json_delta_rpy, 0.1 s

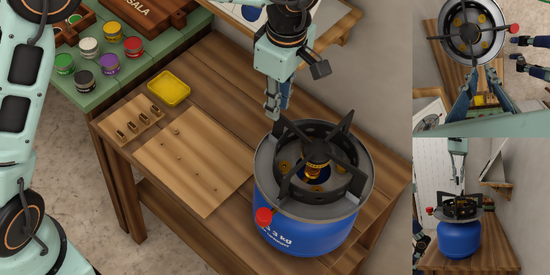R 528 -117 367, 0 -1 -100, -98 -18 0, 19. Camera -5 -518 1214, 38 43 -82, 73 -68 -2

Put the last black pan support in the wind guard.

{"arm": {"position": {"x": -19.4, "y": -4.5, "z": 13.0}, "rotation": {"roll": 0.2, "pitch": 0.0, "yaw": 6.9}, "grip": 0.43}}
